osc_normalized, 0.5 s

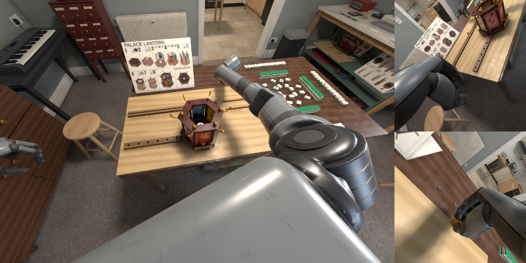R 708 -542 66, -5 -21 -98, 97 -25 1, 8, tips 17 35 123, 25 60 124, 6 59 124, -13 41 58. L 452 348 265, 1 0 -100, -57 82 -1, 20, tips 16 -29 123, 25 -65 124, 6 -65 125, -13 -40 66. Base. Head -27 58. Camera 112 -32 647, 47 -25 -84, -46 -89 0

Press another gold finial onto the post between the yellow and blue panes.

[-0.149, 0.184, 0.183, -0.001, 0.002, 0.050, 1.00, 0.000, 0.000, 0.000, 0.000, 0.000, 0.000, 0.000, 0.000, 0.000, 0.000, 0.000, 0.000, 0.000, 0.000, 0.000, 0.000, 0.000, 0.000, 0.59, 0.000, 0.000, 0.000, 0.000, 0.000, 0.000, 0.000, 0.000, 0.000, 0.000, 0.000, 0.000, 0.000, 0.000, 0.000, 0.000, 0.000]
